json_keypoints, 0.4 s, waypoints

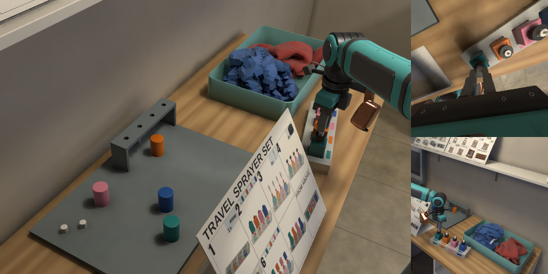R 414 -325 134, 0 0 -100, 6 -100 0, 14. Base. Camera 78 595 824, 48 -61 -63, -75 -65 5
{"arm": {"points": [413.8, -324.7, 253.9, 412.8, -307.9, 133.9, 415.1, -342.2, 134.0]}, "base": [0.0, 0.0, 0.000]}

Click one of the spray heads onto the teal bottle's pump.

{"arm": {"points": [413.8, -324.5, 240.5, 412.8, -310.5, 120.5, 414.6, -338.5, 120.5]}, "base": [0.1, 0.0, 0.000]}
